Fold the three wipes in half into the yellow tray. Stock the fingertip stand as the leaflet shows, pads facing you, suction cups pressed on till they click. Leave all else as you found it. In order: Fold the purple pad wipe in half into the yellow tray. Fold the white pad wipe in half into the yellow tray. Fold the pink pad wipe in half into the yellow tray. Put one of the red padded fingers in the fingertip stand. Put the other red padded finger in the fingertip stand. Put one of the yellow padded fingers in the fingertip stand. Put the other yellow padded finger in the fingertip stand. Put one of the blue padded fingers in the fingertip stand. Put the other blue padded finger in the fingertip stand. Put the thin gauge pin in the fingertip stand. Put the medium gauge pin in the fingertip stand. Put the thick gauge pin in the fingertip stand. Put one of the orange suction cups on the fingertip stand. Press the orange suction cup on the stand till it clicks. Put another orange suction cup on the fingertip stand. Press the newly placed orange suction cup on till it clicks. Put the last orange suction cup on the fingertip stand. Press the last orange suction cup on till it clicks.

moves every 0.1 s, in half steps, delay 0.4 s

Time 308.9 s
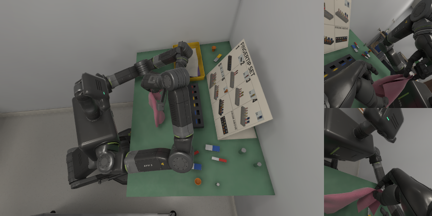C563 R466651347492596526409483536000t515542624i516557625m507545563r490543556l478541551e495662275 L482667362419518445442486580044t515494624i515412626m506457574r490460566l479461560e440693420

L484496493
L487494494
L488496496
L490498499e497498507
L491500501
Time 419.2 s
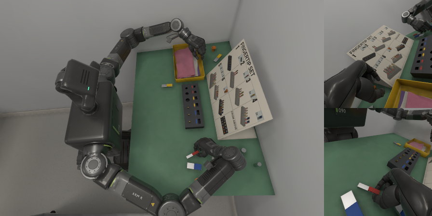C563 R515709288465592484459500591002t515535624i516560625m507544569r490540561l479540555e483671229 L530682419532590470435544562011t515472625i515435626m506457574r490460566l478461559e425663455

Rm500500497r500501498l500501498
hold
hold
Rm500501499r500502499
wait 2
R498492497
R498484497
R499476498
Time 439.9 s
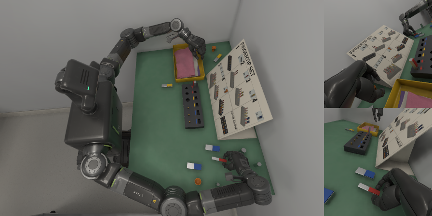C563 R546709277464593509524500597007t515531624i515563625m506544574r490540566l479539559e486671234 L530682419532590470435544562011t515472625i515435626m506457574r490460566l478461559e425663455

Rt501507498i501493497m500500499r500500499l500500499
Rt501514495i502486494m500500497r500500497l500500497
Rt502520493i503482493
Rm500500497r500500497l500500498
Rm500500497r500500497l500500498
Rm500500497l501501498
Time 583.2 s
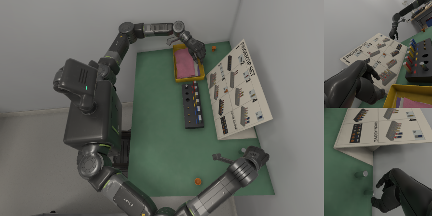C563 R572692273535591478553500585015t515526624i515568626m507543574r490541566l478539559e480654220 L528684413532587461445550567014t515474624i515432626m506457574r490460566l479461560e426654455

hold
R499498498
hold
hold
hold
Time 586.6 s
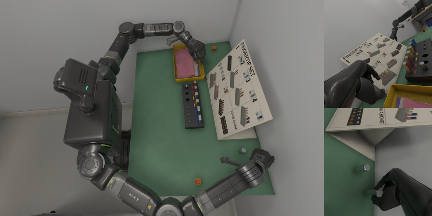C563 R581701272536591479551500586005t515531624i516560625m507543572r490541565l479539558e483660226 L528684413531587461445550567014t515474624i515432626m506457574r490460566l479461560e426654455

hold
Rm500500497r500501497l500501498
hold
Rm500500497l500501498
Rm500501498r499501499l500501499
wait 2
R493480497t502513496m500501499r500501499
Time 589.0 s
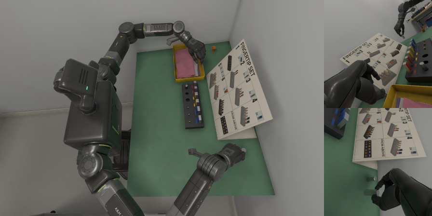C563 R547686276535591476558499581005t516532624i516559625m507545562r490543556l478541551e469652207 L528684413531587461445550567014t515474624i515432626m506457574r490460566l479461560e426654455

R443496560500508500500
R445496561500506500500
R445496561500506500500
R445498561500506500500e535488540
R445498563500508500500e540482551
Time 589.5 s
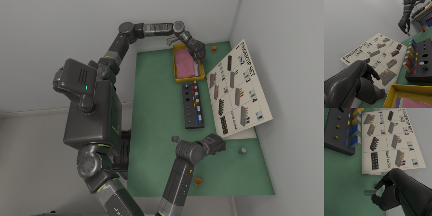C563 R532686287534591474563498577005t516532624i516559625m507545562r490543556l478541551e469651208 L528684413531587461445550567014t515474624i515432626m506457574r490460566l479461560e426654455

R446496562501508502500
R450494565501506502500
R454498567500506500500
R460498570502506499500
R469498572502506499500
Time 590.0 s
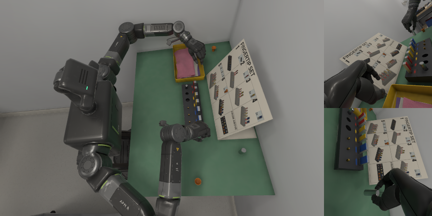C563 R519685302532591473568498574005t516532624i516559625m507545562r490543556l478541551e477648217 L528684413531587461445550567014t515474624i515432626m506457574r490460566l479461560e426654455

R477496574
R483498577500504500500
R489498579e525490592
R493498579500504500500e519490591
R494498580e514490590
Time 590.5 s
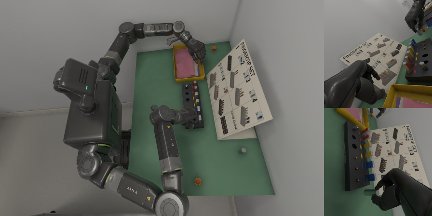C563 R509685319531591472571497570005t516532624i516559625m507545562r490543556l478541551e487646234 L528684413531587461445550567014t515474624i515432626m506457574r490460566l479461560e426654455

R495498578502502499500e508494588
R495498578502502499500e505496586
R495498578502504499500e501496583
R497498576
R498500571
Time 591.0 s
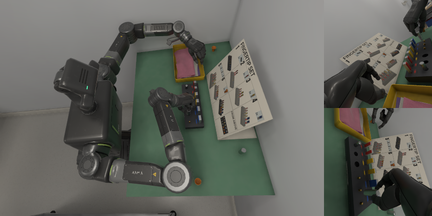C563 R507685339530591471573498568005t516532624i516559625m507545562r490543556l478541551e492644256 L528684413531587461445550567014t515474624i515432626m506457574r490460566l479461560e426654455

R498504567502502499500
R499508557
R500512551
R501514544
R502516538
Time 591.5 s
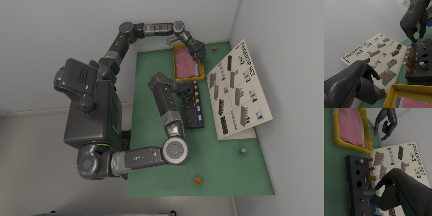C563 R507686357529591470575498566005t516532624i516559625m507545562r490543556l478541551e492643276 L528684413531587461445550567014t515474624i515432626m506457574r490460566l479461560e426654455

R502514531
R502512527
R499508522
R500506516
R499502510
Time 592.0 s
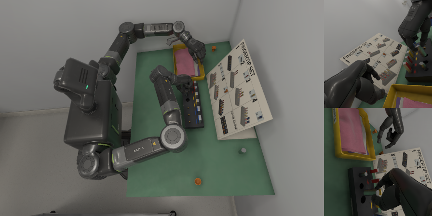C563 R507690369529591470575497566005t516532624i516559625m507545562r490543556l478541551e490646288 L528684413531587461445550567014t515474624i515432626m506457574r490460566l479461560e426654455

R499500503
hold
hold
hold
R498498497
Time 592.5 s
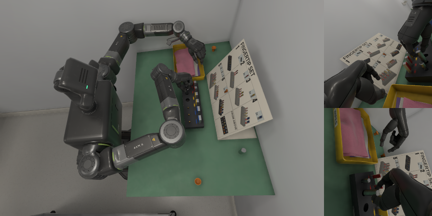C563 R508692374529591470575497566005t516532624i516559625m507545562r490543556l478541551e489648293 L528684413531587461445550567014t515474624i515432626m506457574r490460566l479461560e426654455

R497500495
R497504495
R498504497
R499504498
hold
R497500499
R496502498
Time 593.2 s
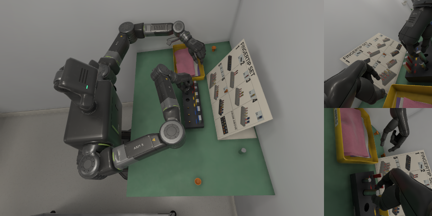C563 R508693373530591471575497566005t516532624i516559625m507545562r490543556l478541551e489648292 L528684413531587461445550567014t515474624i515432626m506457574r490460566l479461560e426654455

R498504497
R498504497
R499504498e499496505
R499504498
R499504498
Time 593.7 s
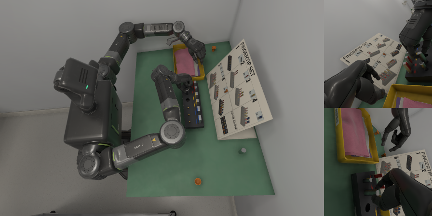C563 R507694374530591471575497566005t516532624i516559625m507545562r490543556l478541551e489649293 L528684413531587461445550567014t515474624i515432626m506457574r490460566l479461560e426654455

R498504497
R498506497
R498506497
R499504498
R497504499
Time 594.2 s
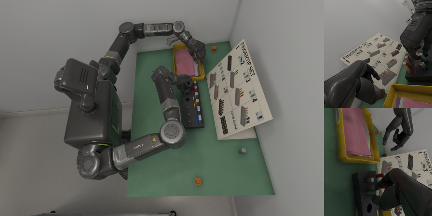C563 R508696374530591471575497566005t516532624i516559625m507545562r490543556l478541551e489649293 L528684413531587461445550567014t515474624i515432626m506457574r490460566l479461560e426654455

R497504499
R498506497
R498504497
R498504497t501512497
R499496498
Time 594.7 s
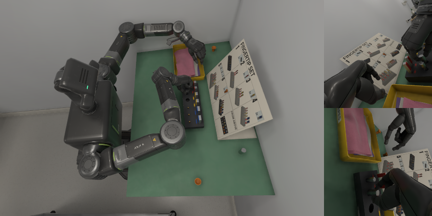C563 R508698374530591471575497566005t516532624i516559625m507545562r490543556l478541551e489650293 L528684413531587461445550567014t515474624i515432626m506457574r490460566l479461560e426654455

hold
hold
hold
hold
hold
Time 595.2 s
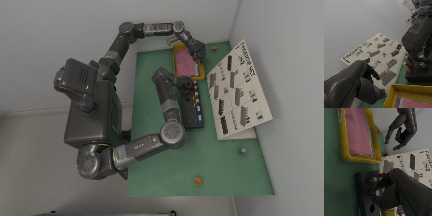C563 R508698374530591471575497566006t515532624i516559625m507545562r490543556l478541551e489650293 L528684413531587461445550567014t515474624i515432626m506457574r490460566l479461560e426654455

Rt501507498i501493498
Rt500501500i500499500
R498498497t500499500i500501500
Rt500499500i500501500
Rt500498500i500502500
Rt500497500i500502500
Rt500493500i499508500m500499503r500499502l500499502
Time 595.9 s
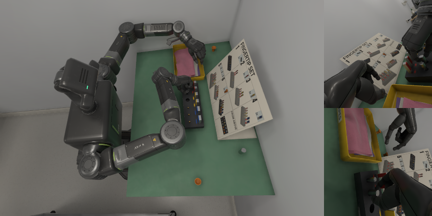C563 R508698374530591471575497566007t515531624i516560626m507545562r490543556l478541551e489650293 L528684413531587461445550567014t515474624i515432626m506457574r490460566l479461560e426654455

R499498498t500495500m500500504r500497503l501497503
Rm500499504r500498506l500498505
Rt500499500m499500506r500499504
Rm499500506r500500503l501500503
Rm500500503r500500502l501500502
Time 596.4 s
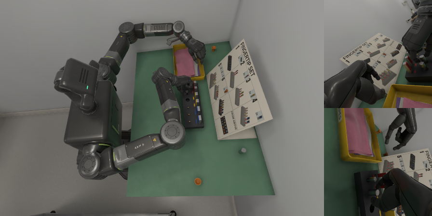C563 R508698373530591471575497566015t515525624i515567626m507545564r490542557l478541552e489650292 L528684413531587461445550567014t515474624i515432626m506457574r490460566l479461560e426654455

Rm500500502r500500502
Rm500500502r500500502l500500502
Rr500500502
Rm500500502r500500502
hold
Rm500499501
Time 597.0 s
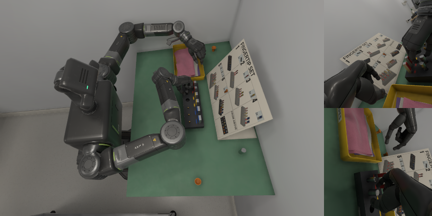C563 R508698373530591471575497566019t515524624i515570626m506544572r490540564l479539558e489650292 L528684413531587461445550567014t515474624i515432626m506457574r490460566l479461560e426654455

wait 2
R496478498
R495458496
R494442485
R494446471
R497458444501498502500
R498478422499496503500
R500490409500494504500e517494411
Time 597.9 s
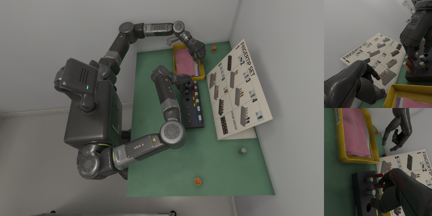C563 R507693373530591471575497566018t515523624i515570626m506543574r490540566l479539559e489649292 L528684413531587461445550567014t515474624i515432626m506457574r490460566l479461560e426654455

R499494408502494503500
R500492409502494503500
R500492409501494502500
R500492409499496503500
R499494408499496503500
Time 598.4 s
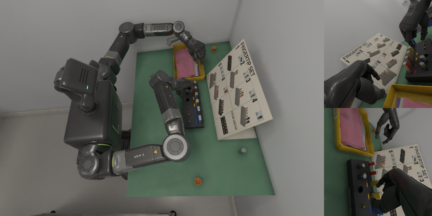C563 R507687358529592472573498568018t515523624i515570626m506543574r490540566l479539559e492645279 L529684413531587461445550567014t515474624i515432626m506457574r490460566l479461560e426654455

R499494408500496504500e485500404
R501494408502494503500
R504492409501494502500
R506494408501494502500
R516494409502492503500
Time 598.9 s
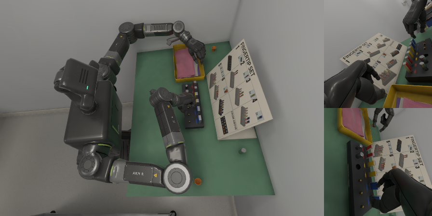C563 R507686336528592474570498571018t515523624i515570626m506543574r490540566l479539559e492646255 L528684413531587461445550567014t515474624i515432626m506457574r490460566l479461560e426654455

R525496413503490505500
R539496416501490506500
R545498424501488506500e452508424
R555500428503488505500
R560500432504486507500
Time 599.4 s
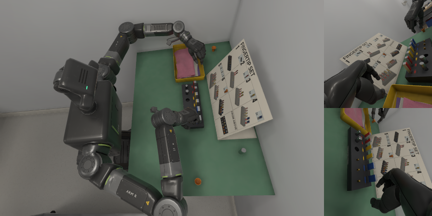C563 R511684313528594478565499576018t515523624i515570626m506543574r490540566l479539559e483649226 L528684413531587461445550567014t515474624i515432626m506457574r490460566l479461560e426654455

R563498434504486507500
R567498437504486507500
R569502440505486504500
R569506445503486505500
R574508456503488505500
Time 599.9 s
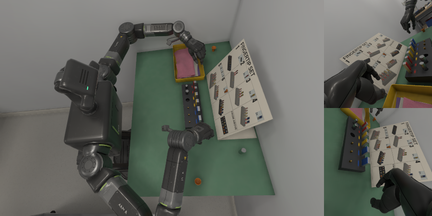C563 R522685298525595482557501582018t515523624i515570626m506543574r490540566l479539559e474651213 L528684413531587461445550567014t515474624i515432626m506457574r490460566l479461560e426654455

R577508466503488505500
R577512480502490503500e527504530
R574514491501492502500
R566514500501494502500
R560514506
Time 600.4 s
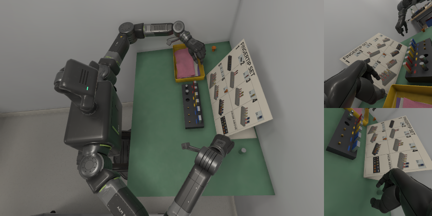C563 R540686285521597488548501588018t515523624i515570626m506543574r490540566l479539559e471654210 L528684413531587461445550567014t515474624i515432626m506457574r490460566l479461560e426654455

R551512507502496499500
R546512507
R541508506502496499500
R534508506
R525506503500498500500
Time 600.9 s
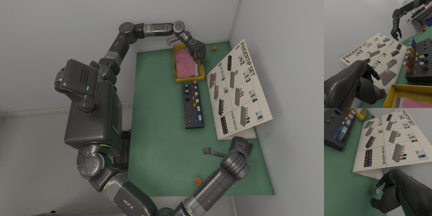C563 R557690285519598490543501590018t515523624i515570626m506543574r490540566l479539559e479656219 L529684413531587461445550567014t515474624i515432626m506457574r490460566l479461560e426654455

R520504502
R512500500
hold
hold
hold
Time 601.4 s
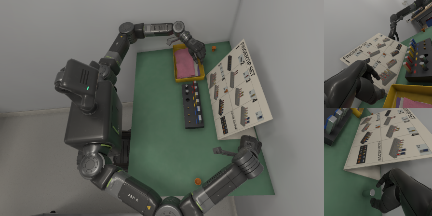C563 R566693286519598491541500591018t515523624i515570626m506543574r490540566l479539559e484657227 L528684413531587461445550567014t515474624i515432626m506457574r490460566l479461560e426654455

R500504500
R501510502
R501516502
R501518502
R501518502
R500516500
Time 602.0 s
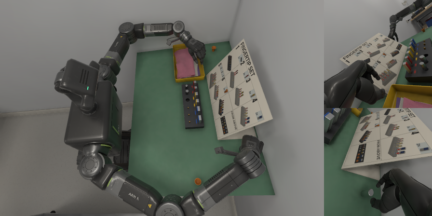C563 R567693287519598491541500591018t515523624i515570626m506543574r490540566l479539559e485657229 L528684413531587461445550567014t515474624i515432626m506457574r490460566l479461560e426654455

R499514498
R498514497
R499512498e501500502
R499510498
R499506498
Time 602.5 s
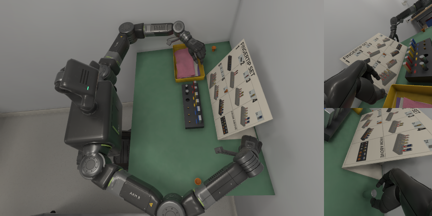C563 R568698288519598491541500591018t515523624i515570626m506543574r490540566l479539559e485660229 L528684413531587461445550567014t515474624i515432626m506457574r490460566l479461560e426654455

R496506498
hold
hold
hold
Rt500505500i500493500
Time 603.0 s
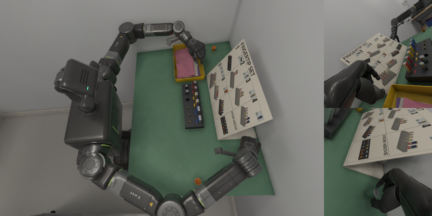C563 R568701287519598491541500591018t515523624i515570626m506543574r490540566l479539559e485660229 L528684413531587461445550567014t515474624i515432626m506457574r490460566l479461560e426654455

hold
Rt500505500i500493500
Rt500505500i501493500
Ri501493500
Rt500504499i501493498r500500499
Rt501510497i502489496m500500497r500500497l500501498
R499500498501498502500t501515495i502485494l501500497
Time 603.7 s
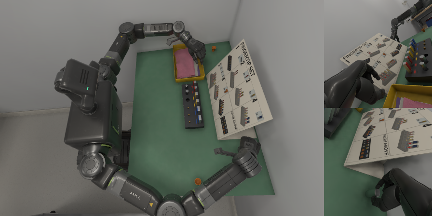C563 R568701287519598491541500591010t515528625i515564626m506543574r490540566l479539559e485660229 L528684413531587461445550567014t515474624i515432626m506457574r490460566l479461560e426654455

Ri502486495m500500497r500500497l501501497
Rm500500497r500500497l501501498
Rm500500497r500500497l500500498
Rm500500497r500500497l500500498
hold
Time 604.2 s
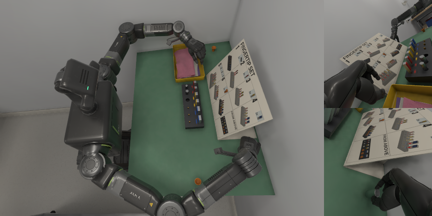C563 R568701287519598491540500592008t515529624i516561626m506543572r490540564l479539558e485661229 L528684413531587461445550567014t515474624i515432626m506457574r490460566l479461560e426654455

Rm500500497r500501497l500501498
hold
Rm500500497l500501498
Rm500500497r500501498l500501498
hold
Rt502514496m500501499r499501499
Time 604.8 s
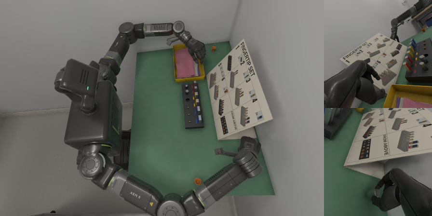C563 R568701288518598492540500592008t515529624i515560626m507544567r490540559l479540554e485661230 L528684413531587461445550567014t515474624i515432626m506457574r490460566l479461560e426654455

hold
hold
R492480495
R488462491
R481444488501502497500
R472442489
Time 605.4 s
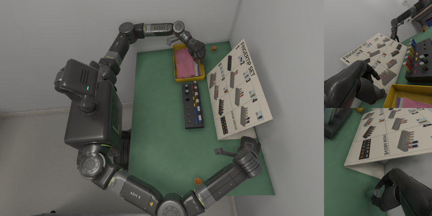C563 R568701288519598492540500592008t515529624i515560626m507545563r490542556l478542551e485661230 L528684413531587461445550567014t515474624i515432626m506457574r490460566l479461560e426654455

R453450491500504500500
R435462492501506502500
R422474495501508502500e463486445
R419480497500510500500
R418486503500510500500
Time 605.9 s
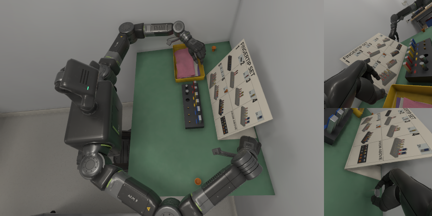C563 R564692286519598491541500591008t516529624i515560626m507545563r490542556l478542551e483657226 L528684413531587461445550567014t515474624i515432626m506457574r490460566l479461560e426654455

R419488509500510500500
R421488519501510502500
R424490529501512502500
R428492539501512502500
R431494548500512500500
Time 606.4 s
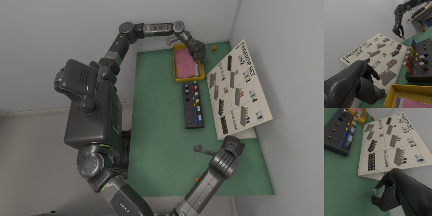C563 R545687285519598490548500588008t516529624i515560626m507545563r490542556l478542551e475654214 L528684413531587461445550567014t515474624i515432626m506457574r490460566l479461560e426654455

R437494554500510500500e513486513
R441496556500510500500e518486519
R442496555501510502500e523488526
R441496561501510502500e529488536
R446496562501510502500
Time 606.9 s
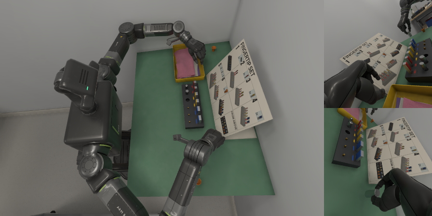C563 R528686294518598489556499583008t516529624i515560626m507545563r490542556l478542551e471653210 L528684413531587461445550567014t515474624i515432626m506457574r490460566l479461560e426654455

R450496565500510500500
R459498569500510500500
R465498574500508500500
R474498578500508500500
R481498577500506500500
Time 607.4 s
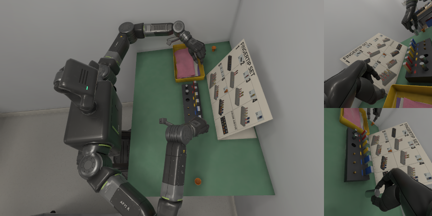C563 R514685308516598488563499578008t516529624i515560626m507545563r490542556l478542551e477650217 L528684413532587461445550567014t515474624i515432626m506457574r490460566l479461560e426654455

R489498579500506500500e534486584
R493498579500504500500e528486586
R496498579500504500500e523488586
R495500578502504499500
R496502572502504499500
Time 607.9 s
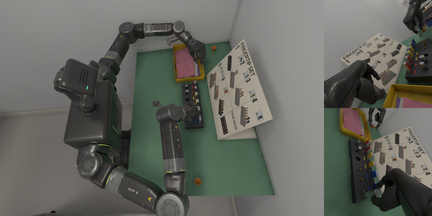C563 R508685327515598487568500574008t516529624i515560626m507545563r490542556l478542551e487648234 L528684413531587461445550567014t515474624i515432626m506457574r490460566l479461560e426654455

R498502567502504499500
R498504559
R499508552500502500500
R502512546
R503514540
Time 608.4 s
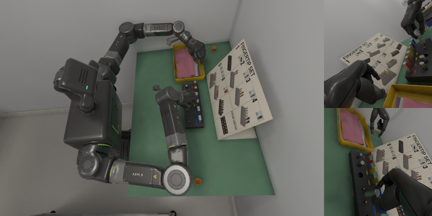C563 R507686346515598486570500571008t516529624i515560626m507545563r490542556l478542551e492646254 L528685413531587461445550567014t515474624i515432626m506457574r490460566l479461560e426654455

R503514533
R502514527
R501510521
R499508514e500498519
R498502508
